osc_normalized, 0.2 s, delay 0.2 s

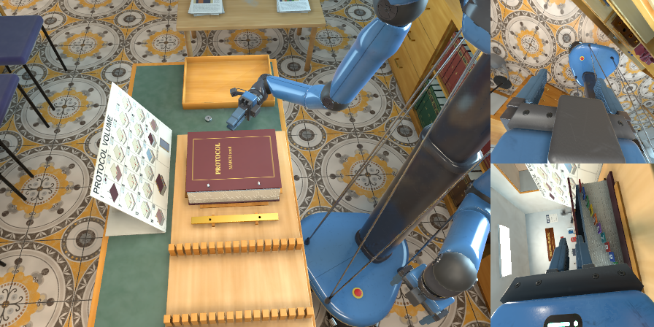R 385 -463 122, 89 45 -7, -4 -8 -100, 18. L 270 281 167, 0 0 -100, 0 -100 0, 94. Base. Camera 743 281 1105, -27 -49 -83, -88 48 1

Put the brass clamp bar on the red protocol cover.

[0.028, 0.046, 0.062, -0.122, -0.070, 0.111, 0.16, 0.000, 0.000, 0.000, 0.000, 0.000, 0.000, -1.00, 0.000, 0.000, 0.000]
